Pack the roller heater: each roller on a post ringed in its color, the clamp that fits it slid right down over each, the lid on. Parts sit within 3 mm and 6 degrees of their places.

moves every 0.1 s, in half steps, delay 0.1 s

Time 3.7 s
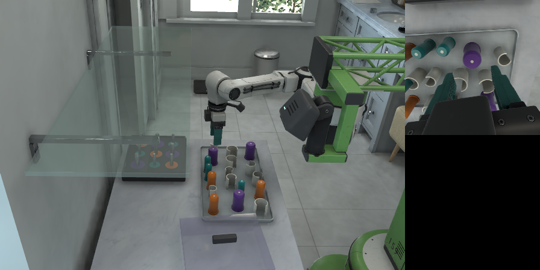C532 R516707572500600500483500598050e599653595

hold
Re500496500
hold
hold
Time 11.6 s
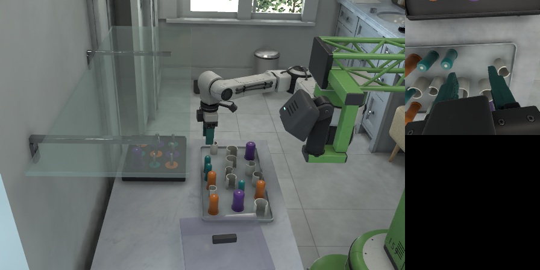C532 R516705573499600500482500598050e600651595

R610508530e618508489
R612508529e618506481
R607508528
R600510527
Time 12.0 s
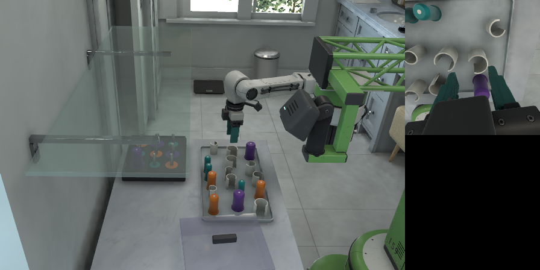C532 R539707579499600500482500598050e625653591

R583514522
R563516517
R537518510
R517518505
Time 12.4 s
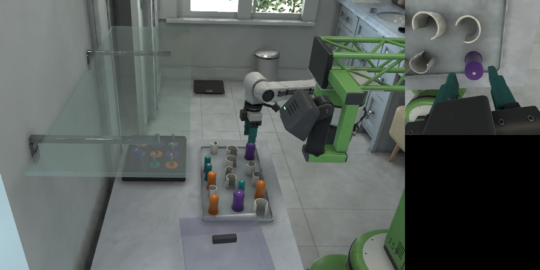C532 R553710583499600500482500598050e640656585

R506512503
hold
hold
hold
R500516500
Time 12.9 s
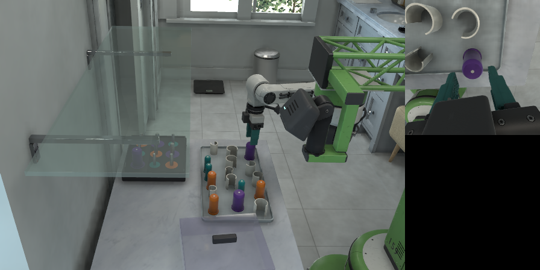C532 R554712583500600500482500598050e640657585

R500534500
R499546499e500522497
R499546499
R500536500
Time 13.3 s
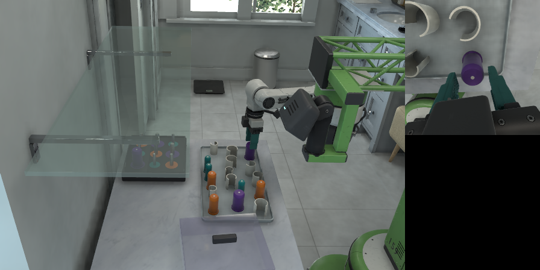C532 R554719583500600500482500598050e640661584

R500522500
R500510500
hold
hold
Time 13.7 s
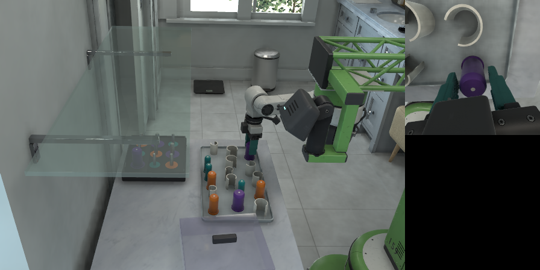C532 R554724583500600500482500598050e640663584

R500500500500500500460
R500500500500500500460
R500500500500500500460
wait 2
R500498500500500500460
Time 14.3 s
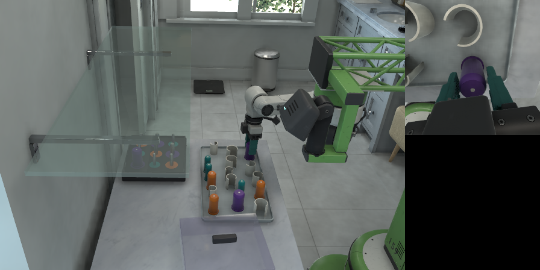C532 R554724583500600500482500598038e640663584

R500498500500500500462
hold
R500496500
R500480500
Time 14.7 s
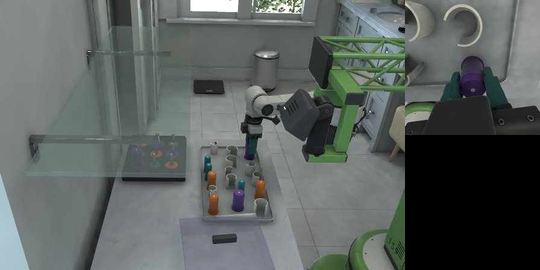C532 R554723583500600500482500598037e640663584

R497460500
R487436499
R475418501
R455414502
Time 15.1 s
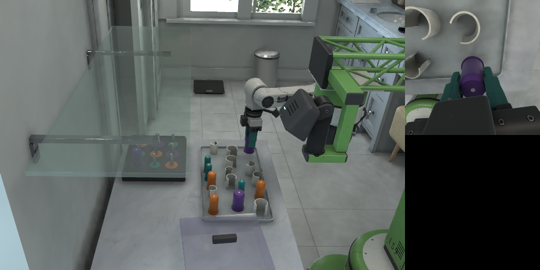C532 R551711583500600500482500598037e638656586

R435424506
R415442507e414454532
R404462507
R398478507
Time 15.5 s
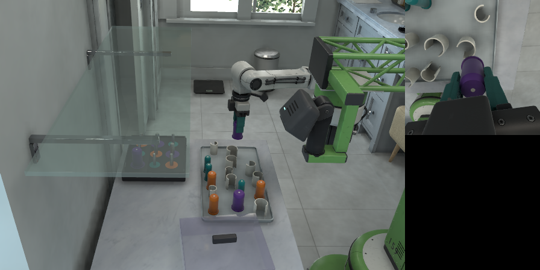C532 R534698585500600500482500598037e620647592

R396486508
R393492508e393492510
R393494508
R394494509
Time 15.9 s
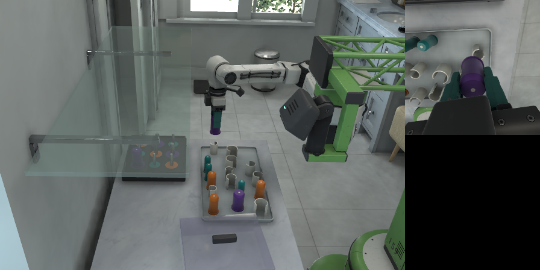C532 R512696586500600500482500598037e597645595

R394496509e398494490
R394494509e400488485
R394494509e398490478
R396492510e394492471
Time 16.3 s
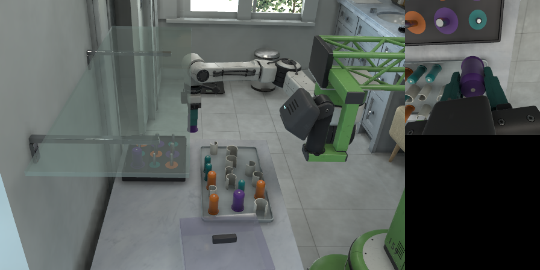C532 R489695588500600499482501598037e575643592

R396494510e395492464
R400494509
R408496508
R425504508
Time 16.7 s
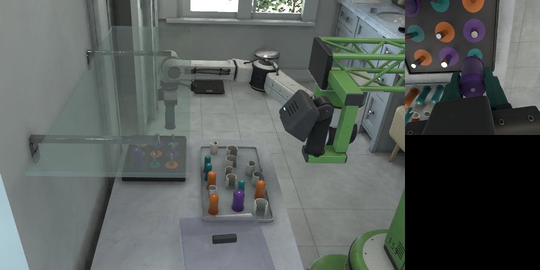C532 R468693589500600499482501598037e554642583

R444510508
R466516507
R485516505503500500500
R497510503
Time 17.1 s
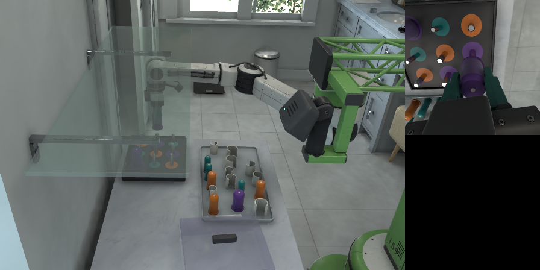C532 R459696590500600500483500598037e545644577

hold
hold
hold
R499514499
R499528499
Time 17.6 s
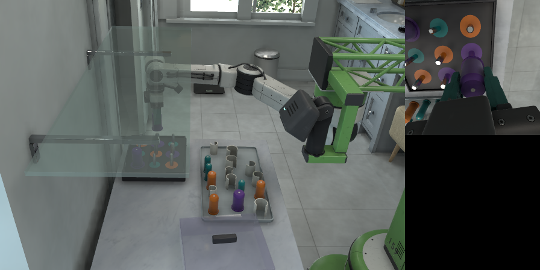C532 R459697590500600501482499598037e544645577

R499536499e499516501
R500538500e501512501
R501550499
R501558501
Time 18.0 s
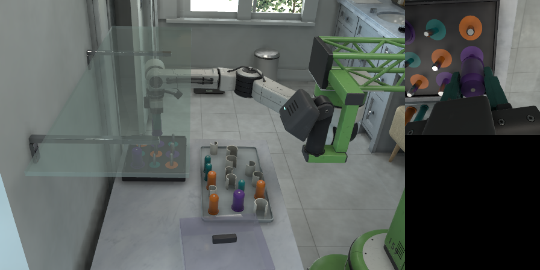C532 R459705590500600500482500598037e544649577

R500550500
R500536500500500500514
R500518500500500500509
hold
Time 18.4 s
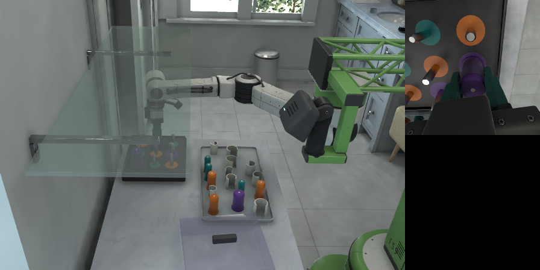C532 R459715590500600500482500598037e544653577

hold
hold
hold
R500496500
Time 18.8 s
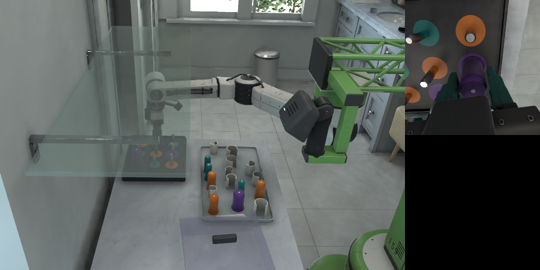C532 R459715590500600500482500598046e544654577

R500478500
R501456499
R503430497e504460504
R505414488e509450505
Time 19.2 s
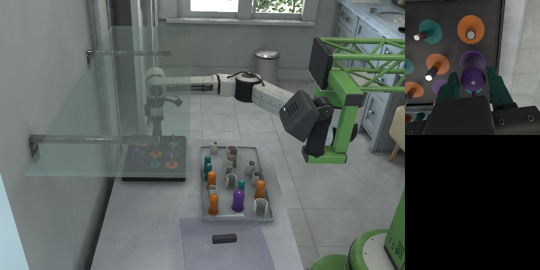C532 R459707590500600500482500598046e545649577

R517424458e518458513
R528452425e531474520
R537478406
R539492398499500499486
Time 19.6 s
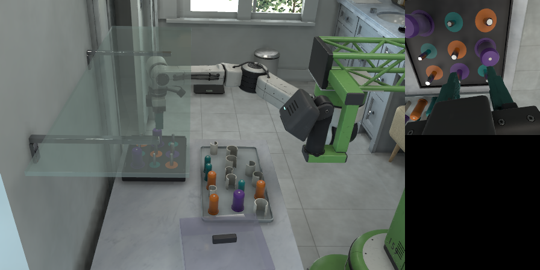C532 R464695576500600501482499598046e550643581

R541500396
R541502396e516502509
R542504395e509498505
R542504395e500496500
